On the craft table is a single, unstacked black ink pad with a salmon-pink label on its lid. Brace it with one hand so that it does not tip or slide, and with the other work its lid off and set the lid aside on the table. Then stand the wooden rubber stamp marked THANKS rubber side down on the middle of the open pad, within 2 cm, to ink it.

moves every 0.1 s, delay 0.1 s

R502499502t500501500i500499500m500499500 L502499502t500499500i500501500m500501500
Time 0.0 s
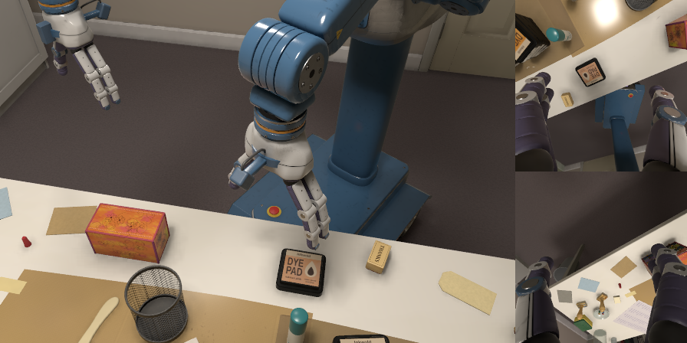C546 R424621425500600500576500435126t500425646i512574647m488574647e477538488 L509621352500600500424500565126t500575645i512426647m488426647e562538415

R503498500500501499500t500512500i500488500m500488500 L502499501t500488500i500512500m500512500
R507500498500502498500 L503501502500499500500
R512501495501503495500t500511499i500489499m500489499 L504501503500497500500t500489500i500511500m500511500
R515502494501506492500t500507499i500491499m500491499 L505501503500496500500t500492499i500511499m500511499
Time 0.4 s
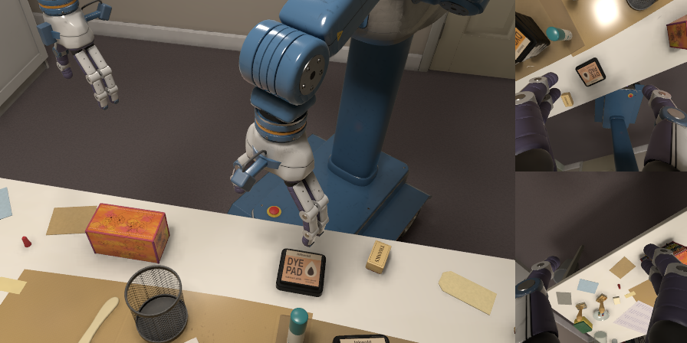C546 R425620424503600500575498434110t500436646i512563647m488563647e477538487 L510621352500600500423500564110t500564646i512437647m488437647e563538415

R518503492501509489500t500506500i500496500m500496500 L505503503499495500500t500494500i500511500m500511500
R521505491502510486500t500502500i500499500m500499500 L505503503499494500500t500494500i500511500m500511500
R525507491503511485500t500505502i500492501m500492501 L506503503500493500500t500494500i500512500m500512500
R527508492504511484500t500501500i500498500m500498500 L507504503500493500500t500493500i500512500m500512500
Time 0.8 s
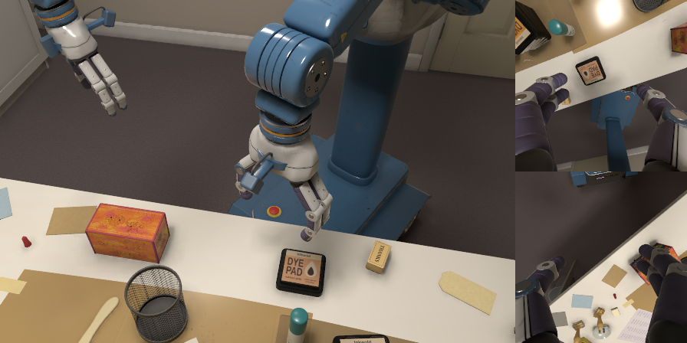C546 R432622419520598502565488425099t500442646i512558647m488558647e474545483 L511623353500600500418501557091t500557646i512449647m488449647e563537415

R528508495504510485500t500502500i500497500m500497500 L507504503500494500500t500492500i500512500m500512500
R526508498503509486500t500515500i500489500m500489500 L506504503500495500500t500492500i500505500m500505500
R520498494500508490500t500499500i500501500m500501500 L506503503500495500500t500491500i500505500m500505500
R528508502503509487500t500498500 L507504503500495500500t500491500i500504500m500504500
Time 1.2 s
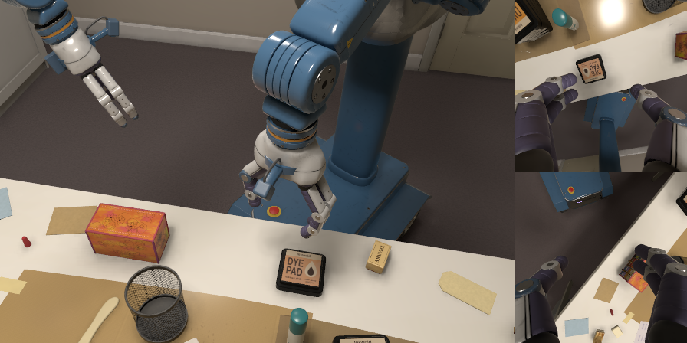C546 R441623412538592500550480416083t500450646i512549647m488549647e472556478 L513625353500600500413500550071t500548646i512460647m488460647e564536415

R536515507505510484500t500493499 L508505503500494500500t500491500
R536511503504511483500 L508506504499493500500t500499500i500504500m500504500
R534509501504511484500 L508506504499493500500t500490498i500511498m500511498
R532508500504511484500 L508505503500494500500t500497500i500502500m500502500
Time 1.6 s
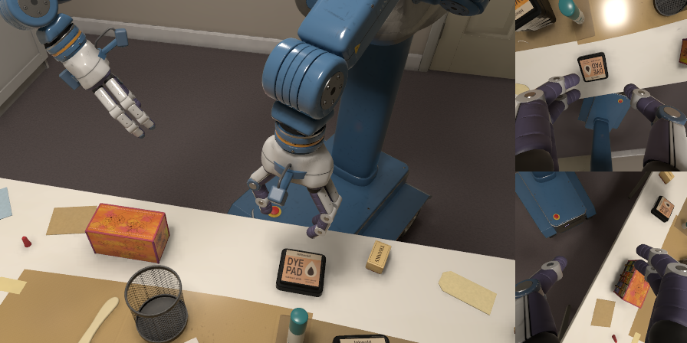C546 R451625408556583497532475409093t500444646i512554647m488554647e471563476 L516627354501600500409501541059t500540646i512464647m488464647e566535415

R532508498503512484500 L508505503500494500500t500485498i500509499m500509499
R532508497503512485500 L508505503500494500500t500501501i500495501m500495501
R530505495503512485500 L507504503500493500500
R530507495503512484500 L507503503500493500500
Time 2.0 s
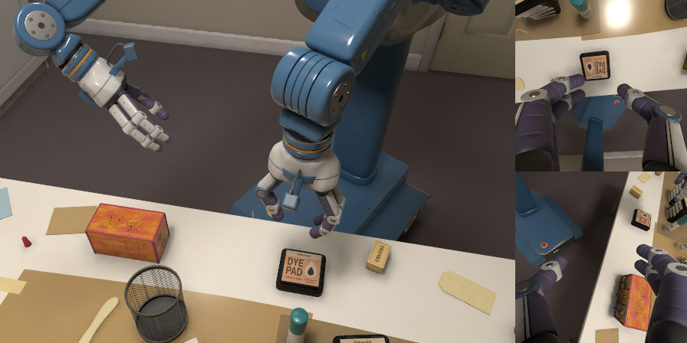C546 R462627402571569489511474404093t500444646i512555647m488555647e471567475 L519630354501600500406501533046t500532645i512469646m488469646e567534415

R528507493503512484500 L506504502500493500500t500503500
R527506492503511485500 L505503502499494500500
R527507491503511484500 L505503502499495500500
R527506492503512484500 L504502503500496500500
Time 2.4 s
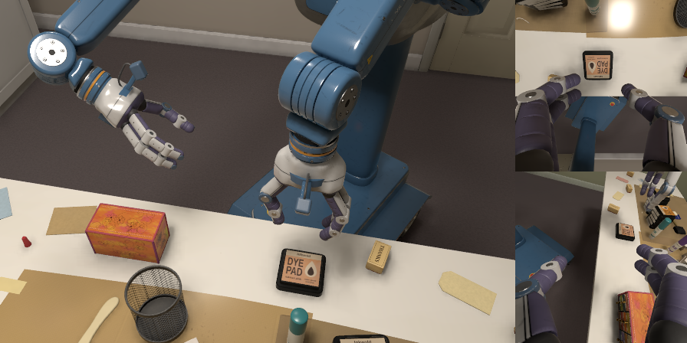C546 R471629394582553478489477403094t500444646i512555647m488555647e471573473 L520632355501600499403501523055t500537646i512465647m488465647e568534414

R526507493503512485500 L504501503500497500500
R524505494503511487500 L503500502
R522505497502510488500
R519503499502507491500
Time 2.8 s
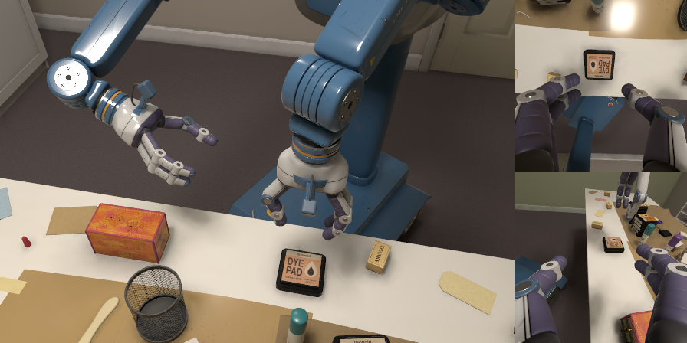C546 R479631387587537466470484406094t500444646i512555647m488555647e473576471 L521633355501600499402501520055t500537646i512465647m488465647e569534414

R515503501502504494500
R510503504
R507502507
R506502508501501499500
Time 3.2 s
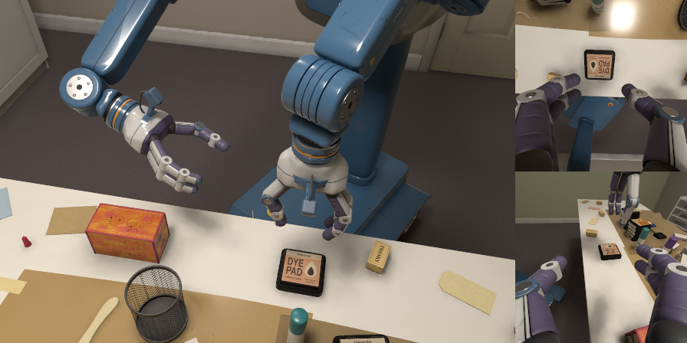C546 R482631384587531461464487408094t500444646i512555647m488555647e474575470 L521633355501600499402501520055t500537646i512465647m488465647e569534414

hold
hold
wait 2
L502499502
R506500508 L503498503
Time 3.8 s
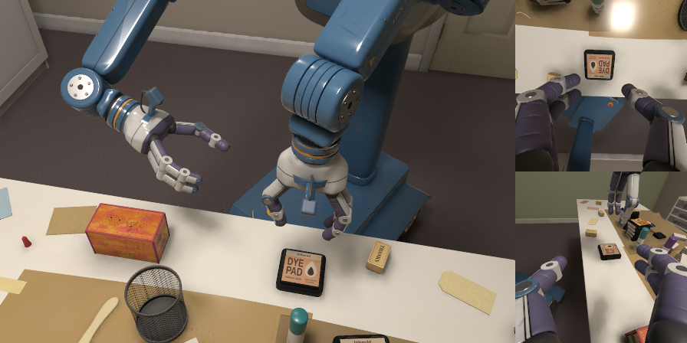C546 R482631385587531461463487408094t500444646i512555647m488555647e475575470 L521633355501600499402501520055t500537646i512465647m488465647e569534414

hold
hold
hold
R509502503501502496500 L501503501i500501500m500501500
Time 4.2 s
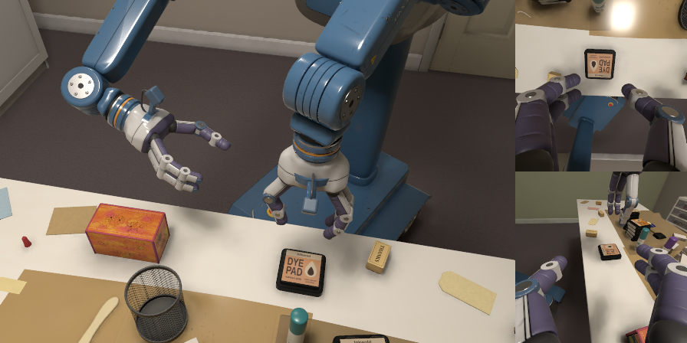C546 R482631385587531461463487408094t500444646i512555647m488555647e475574470 L522632355501600499402501520055t500537646i512465647m488465647e569533414

R514502499501505493500 L502508501t500499500
R520502495502508490500 L503514501
R524502492502509488500 L503518501
R526503489502510487500 L503521501
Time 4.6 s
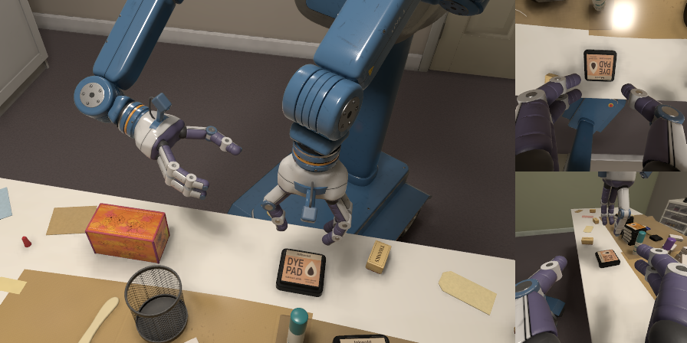C546 R487632381586522454454493411094t500444646i512555647m488555647e476574469 L522637355501600500402501520054t500536646i512465647m488465647e568535413

R528504486502510487500 L503524501500499500500
R527503487501510487500 L503523501
R525503489501510487500 L502519501
R520502492501508489500 L502514502
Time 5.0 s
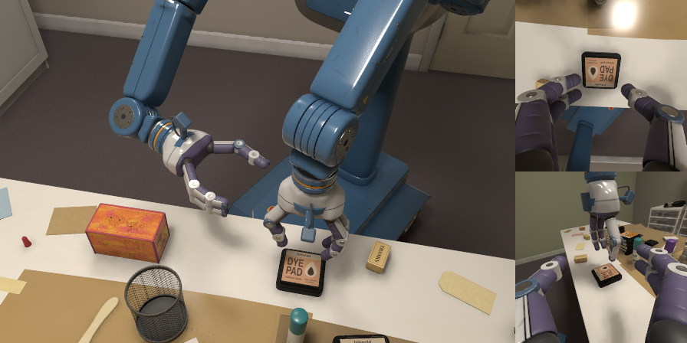C546 R498634374581507442442505419094t500444646i512555647m488555647e482575466 L522647355501600500402501519053t500536646i512465647m488465647e566540410

R516501495501506491500 L502510502
R509500499501504495500 L502505501
L502501501
hold
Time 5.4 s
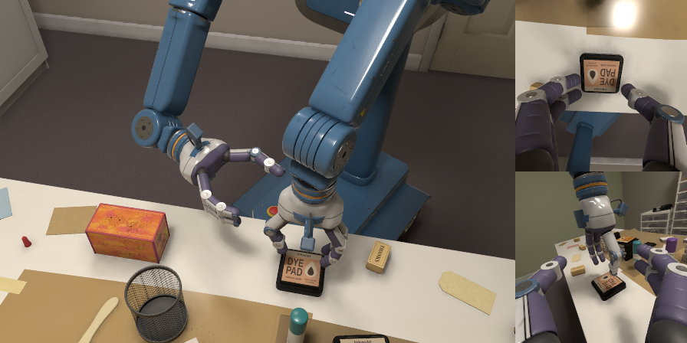C546 R502635371576500435436513424094t500444646i512555647m488555647e486577463 L523651355501600500402501519053t500536646i512465647m488465647e565542409

hold
L501508502
L501517503
L502520503
L502519502
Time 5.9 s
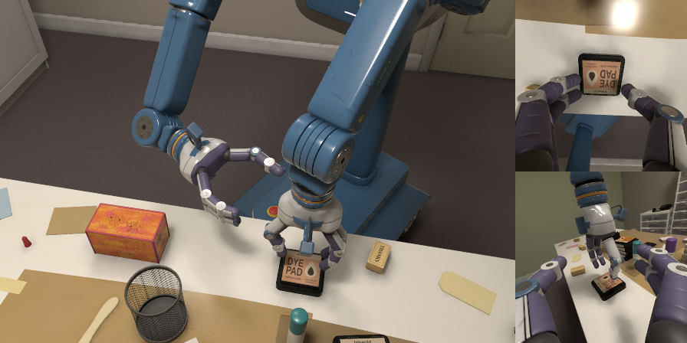C546 R502635372576500435436513424094t500444646i512555647m488555647e486576464 L523655355501600500402501519053t500536646i512465647m488465647e564544408

R503497503 L502515502
L501510502
L501504501
hold
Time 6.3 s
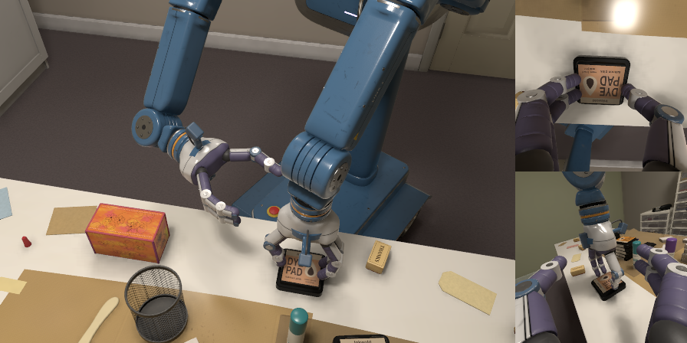C546 R502635372576500435436513424094t500444646i512555647m488555647e487576464 L523662355501600500402501519053t500536646i512465647m488465647e563548406

hold
hold
Lt500495500i500505500m500505500
hold
Lt500495500i500501500m500501500
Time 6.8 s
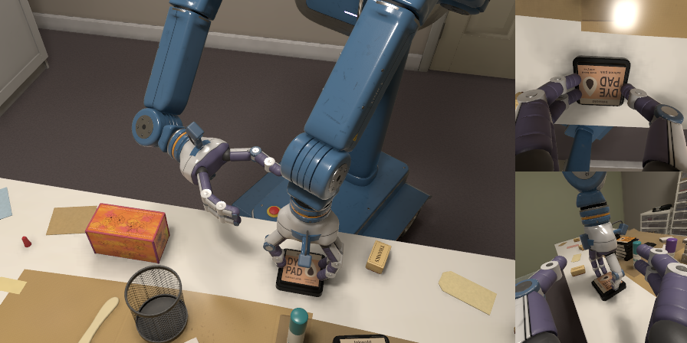C546 R502634372576500436436513424094t500444646i512555647m488555647e487576463 L523662355501600500402501519051t500534646i512466647m488466647e563548406

Lt500495500i500499500m500499500
Lt500495500
Lt500493498i500506499m500506499
Lt500482494i500516496m500516496
Lt500470488i500526493m500526493
Lt500467486i500528492m500528492
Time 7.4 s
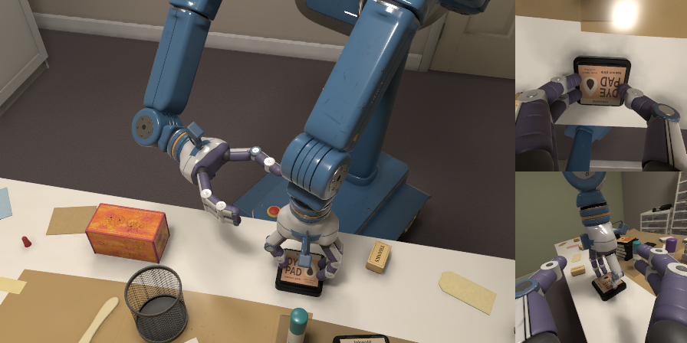C546 R502634372576500435436513424094t500444646i512555647m488555647e487576463 L523662355501600500402501519047t500531645i512466647m488466646e563548406

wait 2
L502491502
L502481502500501501500
L502469501500505501500
L502461501500511500500
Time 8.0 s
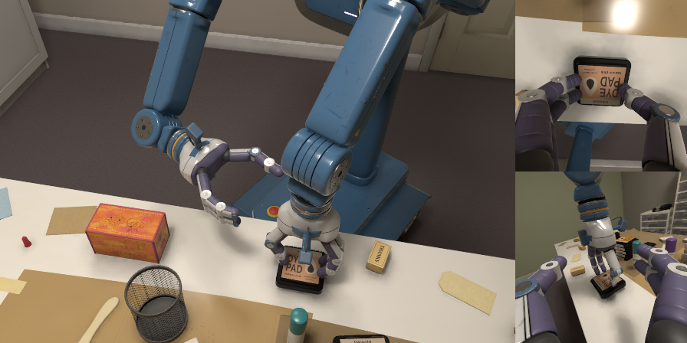C546 R502635371576500436436513424094t500444646i512555647m488555647e487576463 L523659355500600500402500520047t500531645i512466647m488466647e564546407

L504455499500515500500
L505454498500517500500
L504454499499518499500
L500456501499518499500
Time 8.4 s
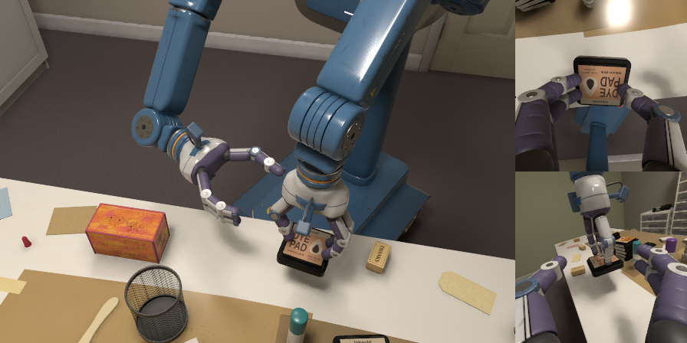C546 R502635372576500436436513424094t500444646i512555647m488555647e487576463 L523641355500600500408500539047t500531645i512466647m488466647e569537411

L488467510500517500500
L477479517500516500500
L477491518500511500500
L482497515
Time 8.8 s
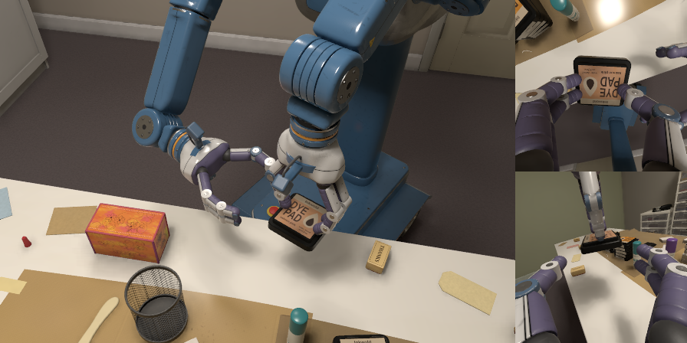C546 R502634372576500436436513424094t500444646i512555647m488555647e487576463 L519627358500600499421501562047t500531645i512466647m488466647e568531418

L491499509500501500500
hold
hold
hold
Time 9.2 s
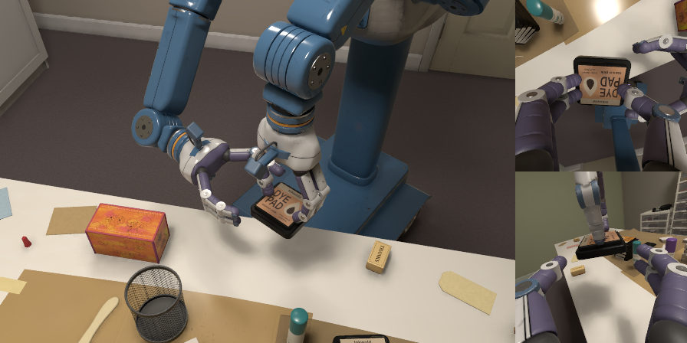C546 R502635372576500435436513424094t500444646i512555647m488555647e487576463 L513627361501600499424502565047t500531645i512466647m488466647e564531421

L494499507
L487498514
L483498518501500500500
L481498519
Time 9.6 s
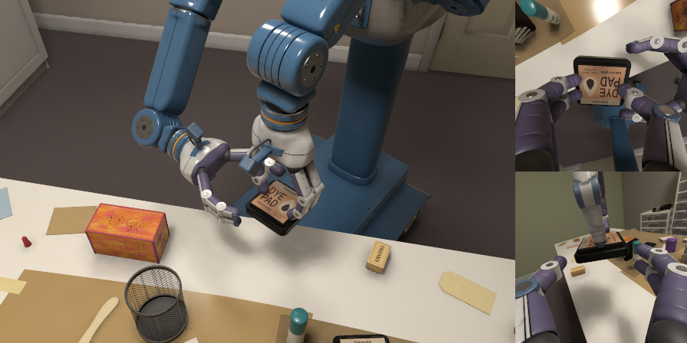C546 R502635371576500436436513424094t500444646i512555647m488555647e487576463 L511627364501600499424501565047t500531645i512466647m488466647e562531423

L485499516
L490499512500500501500
L495499507
hold
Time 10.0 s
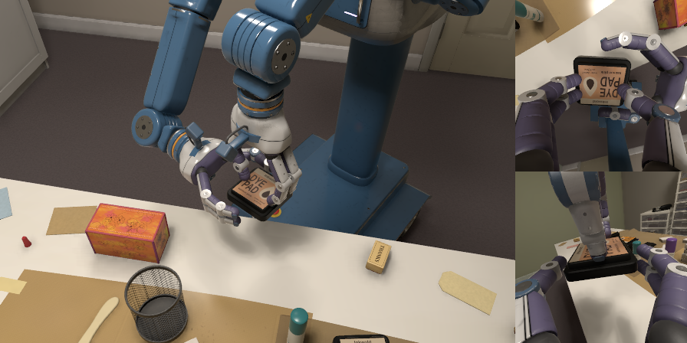C546 R502635372576500436436513424094t500444646i512555647m488555647e487576463 L504627370501600499424501565047t500531645i512466647m488466647e557532427

hold
hold
Rt500514500i500489500m500489500
hold
Ri500489500m500489500
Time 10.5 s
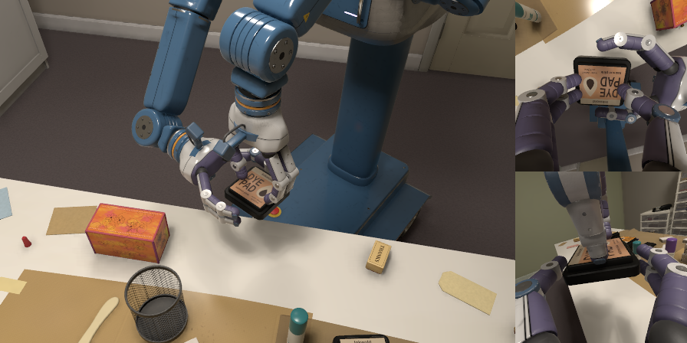C546 R502635372576500436436513424090t500446646i512553647m488553647e487576463 L503627370500600500424500564047t500531645i512466647m488466647e556532427

Rt500494500i500489500m500489500
Rt500506500i500492500m500493500
Rt500521497i500482498m500485498
Rt500534494i500475496m500480496 L501498502
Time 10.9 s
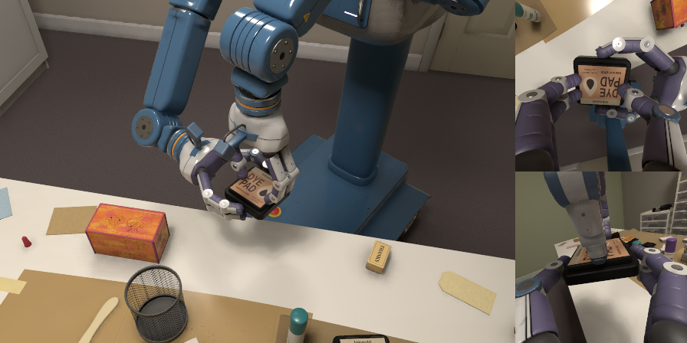C546 R502635371576500435436513424074t500451646i512544647m488539647e486576463 L503627370500600500424500564047t500531645i512466647m488466647e556532427

Rt500531494i500473495
Rt500536491i500463492m500482495
Rt500535491i500461492m500488497
Rt500533492i500461492m500493498
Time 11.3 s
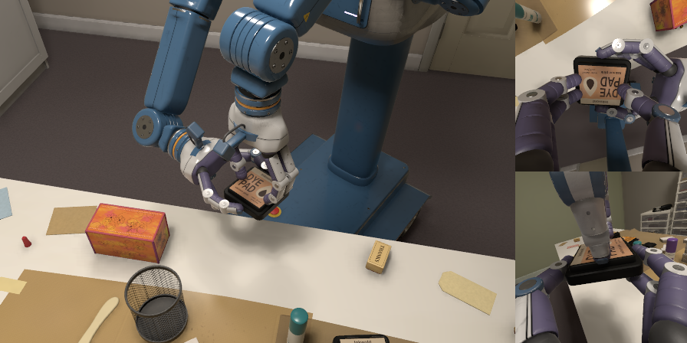C546 R502635372576500436436513424059t500457645i512547647m488520643e487576463 L503627370500600499424500564047t500531645i512466647m488466647e556532427

Rt500529494i500467495m500501501
Rt500525495i500470495m500506502
Rt500521497i500473497m500509503 L502498502
Rt500519497i500474497 L501498501
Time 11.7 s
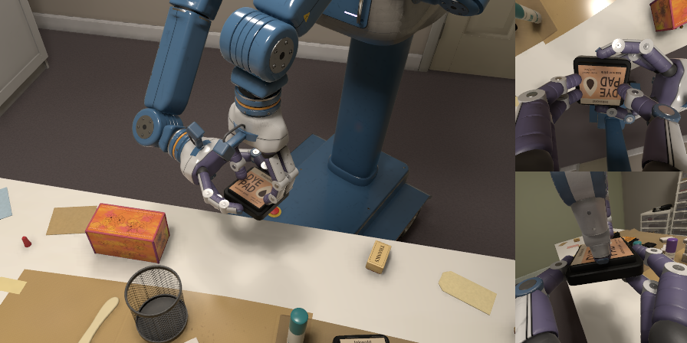C546 R502635372576500436436513424058t500457645i512547647m488516643e487576463 L503627370500600499423500564047t500531645i512466647m488466647e556532427

Rm500505501 L500497501
Rt500521497i500469496m500501500 L500496501
Rt500523496i500468495m500498499 L500494501
Rt500525495i500466494m500496499 L501493501
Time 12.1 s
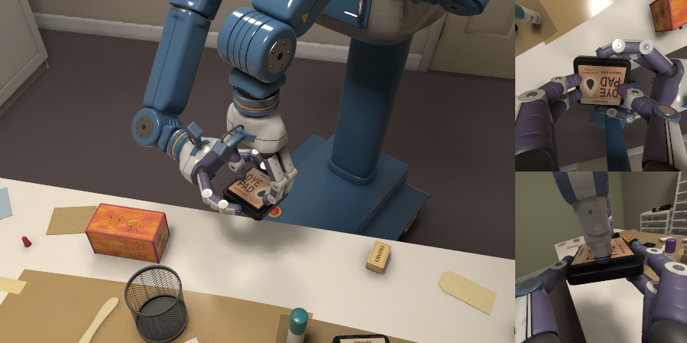C546 R502634371576500435436513424060t500457645i512547647m488522644e487576463 L502626369500600500423500564047t500531645i512466647m488466647e556533427

L501492501
L501492502
Rt500523496i500470496m500499500 L501491503
Rt500522496i500471496m500501500 L501491503
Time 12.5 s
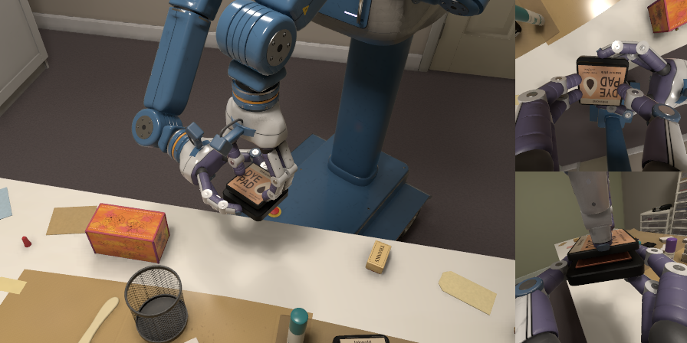C546 R502635372576500435436513424058t500458645i512548647m488519643e487576463 L502623369500600499424500564047t500531645i512466647m488466647e557532427

Rt500521497m500502501 L502490502
Rt500520497i500472497m500503501 L502488502
L501490502
Rt500519497i500471496
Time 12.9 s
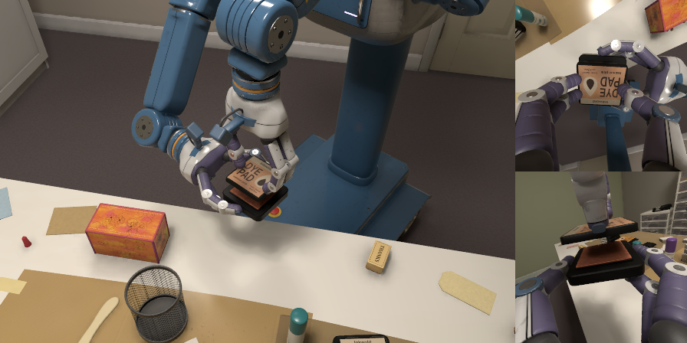C546 R502635372576500436436513424059t500458645i512548647m488520644e487576463 L502619369500600499424500564047t500531645i512466647m488466647e558531428

Ri500468495
L502499502
Rt500521497
L506498499
L515498491
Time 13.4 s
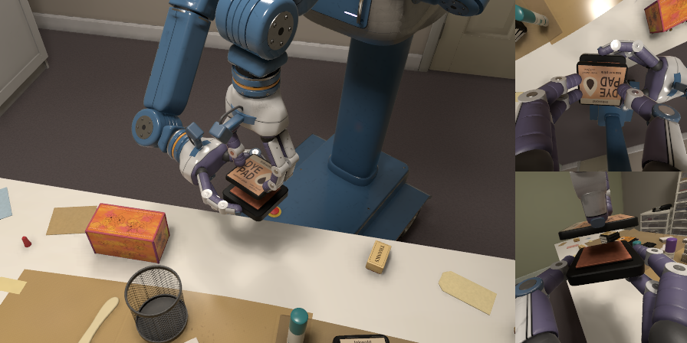C546 R502635372576500436436513424060t500458645i512548647m488521644e487576463 L503618369500600500424500565047t500531645i512466647m488466647e558531428

L526499483
L537501476
L544506475
L548512477
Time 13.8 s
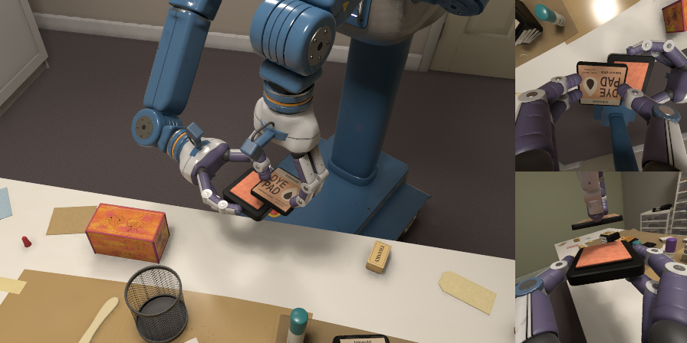C546 R502635372576500436436513424060t500458645i512548647m488521644e487576463 L514619360500600500424500565047t500531645i512466647m488466647e565529423

L549517481
L548520483
L550523484499499499500
L549523485
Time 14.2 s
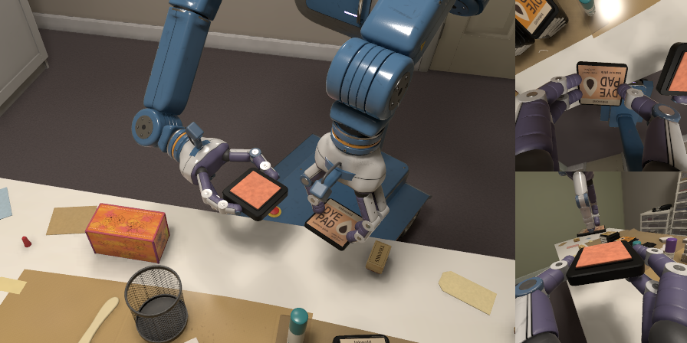C546 R502635372576500435436513424060t500458645i512548647m488521644e487576463 L534627351499600500424499565047t500531645i512466647m488466647e580529413

L549523486
L550523485
L549525486499500498500
L547530487
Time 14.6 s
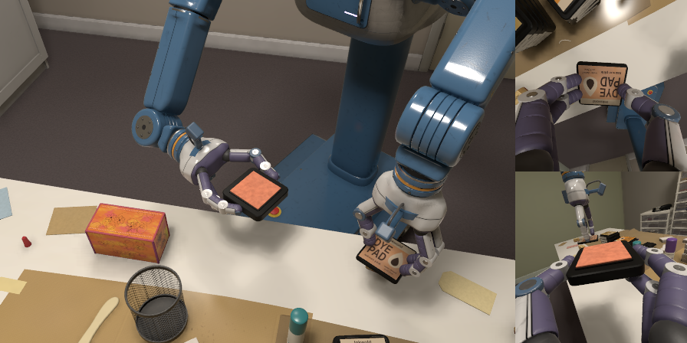C546 R502635372576500435436513424060t500458645i512548647m488521644e487576463 L554638344499600500423500564047t500531645i512466647m488466647e596533404

L540535490
L531542493
L519540496
L510535499
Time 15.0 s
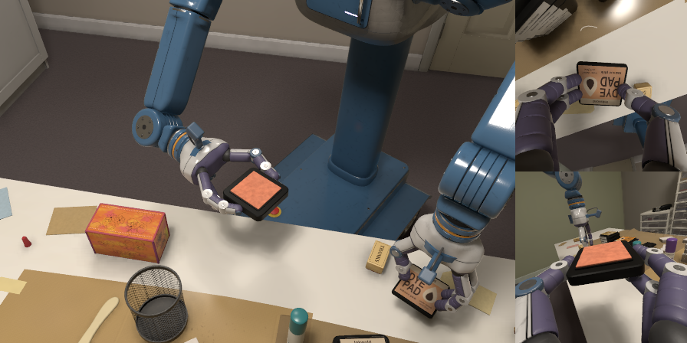C546 R502635372576500435436513424060t500458645i512548647m488521644e487576463 L568654340500600500424500564047t500531645i512466647m488466647e607543396

L505526502
L504516503
L504508503
hold
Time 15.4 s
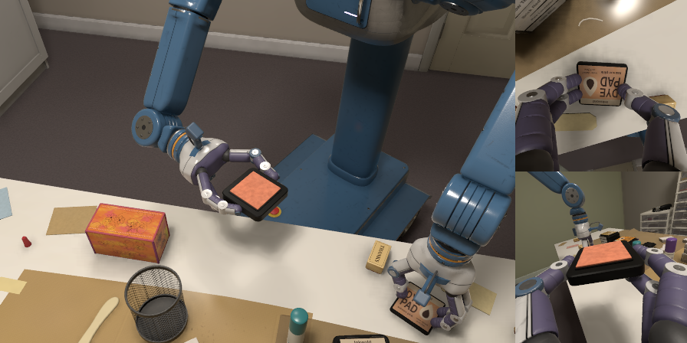C546 R502635372576500435436513424060t500458645i512548647m488521644e487576463 L569665339501600499424501565047t500531645i512466647m488466647e604549392

hold
L503499502
hold
Lt500470488i500525493m500525493
Lt500483495i500515497m500515497
Lt500499499i500503499m500503499
Lt500505500i500499500m500499500
Lt500506500
Lt500506500
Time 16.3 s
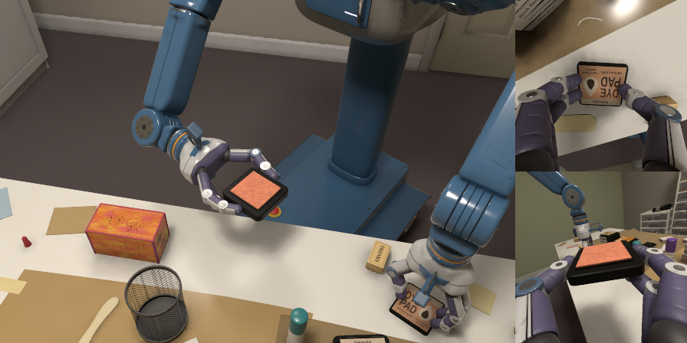C546 R502635372576500436436513424060t500458645i512548647m488521644e487576463 L569665339501600499424501565048t500532645i512467646m488467646e604550392

Lt500505500m500498500
Lt500504501
Lt500500501
Li500499500
Lt500499500i500500501m500500501
Lt500495499i500503500m500504500
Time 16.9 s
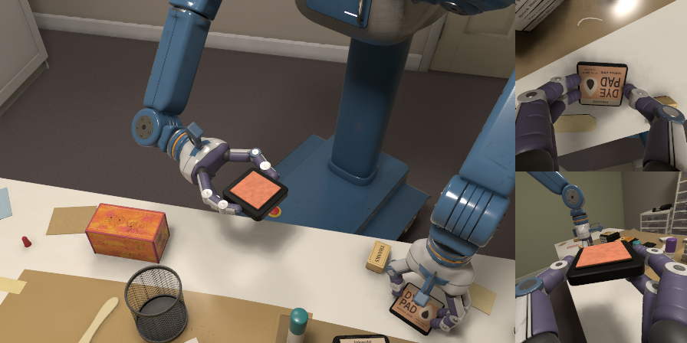C546 R502635372576500435436513424060t500458645i512548647m488521644e487576463 L569665339501600499424501565055t500537646i512466647m488465647e604550392

Lt500491498i500506499m500507499
L503494502t500494499i500503499m500504499
L503483502t500507501i500493501m500493501
L501470503t500519501i500481501m500481501
L499459505t500522500i500478500m500478500
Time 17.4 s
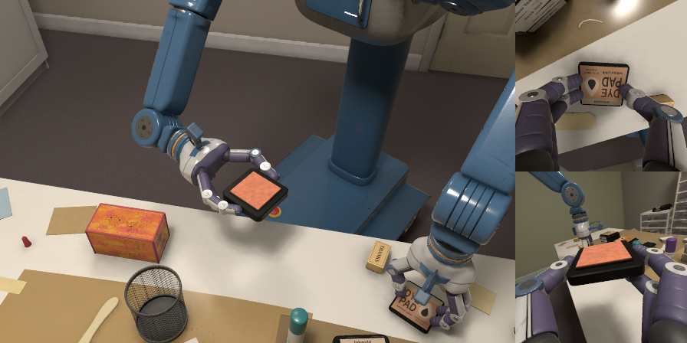C546 R502635371576500436436513424060t500458645i512548647m488521644e487576463 L569663339501600499424501565049t500533645i512467646m488467646e605548393

L492454507i500484499
L482456511
L473460514t500503500
L467465516
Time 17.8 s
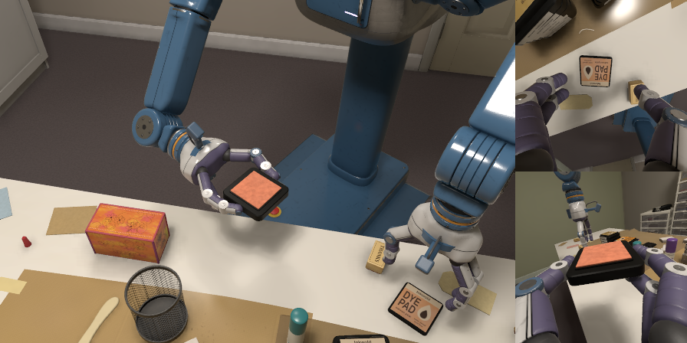C546 R502634372576500436436513424060t500458645i512548647m488521644e487576463 L564645341501600499424501564091t500554645i512447647m488447647e606539399

L464470516
L463471517
L462472517
L462473518
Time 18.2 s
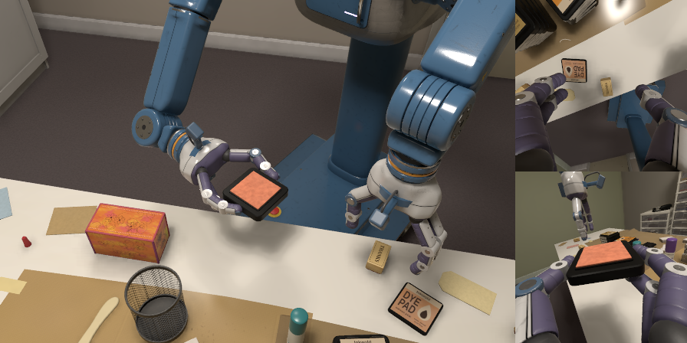C546 R502635372576500436436513424060t500458645i512548647m488521644e487576463 L548631348502600499423502564093t500556645i512446647m488446646e592530408

L460475519
L458477520
L458482520
L456488522
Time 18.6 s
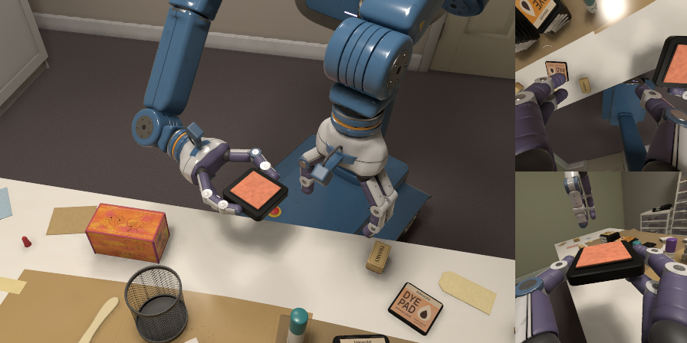C546 R502635372576500436436513424060t500458645i512548647m488521644e487576463 L530621355502600499423502564093t500556646i512446647m488446646e578526417

L456493523
L456498524
L462502522
L471503518
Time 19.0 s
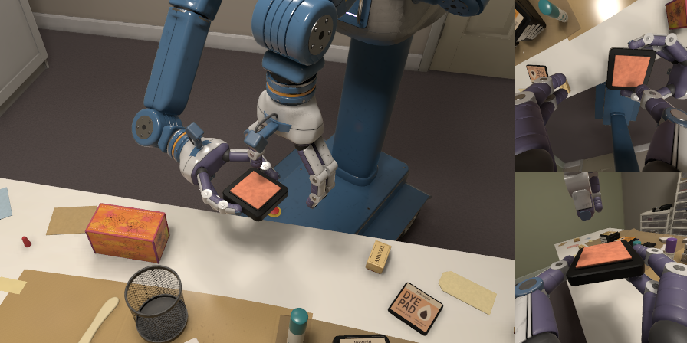C546 R502635372576500435436513424060t500458645i512548647m488521644e487576463 L511617365502600499423502564093t500556646i512446647m488446646e563528426

L483502512
L494500506
hold
hold
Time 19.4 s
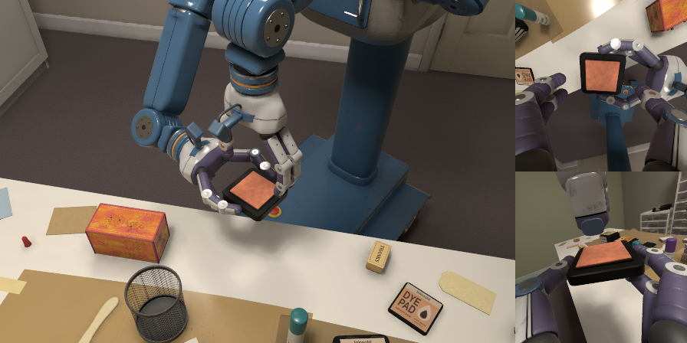C546 R502635372576500435436513424060t500458645i512548647m488521644e487576463 L502618370502600499423502564093t500556646i512446647m488446646e557531429

hold
L501509502501501501500
L501518502
L502523501501500501500
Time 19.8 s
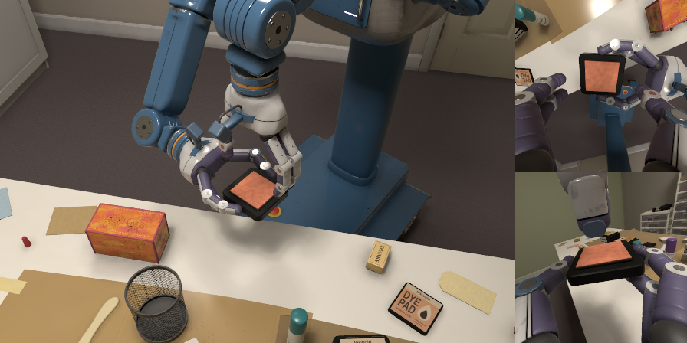C546 R502635372576500436436513424060t500458645i512548647m488521644e487576463 L502620370501600500424501565093t500556646i512446647m488446646e557531428

L501523501
L501519502500500501500
L501512503
hold
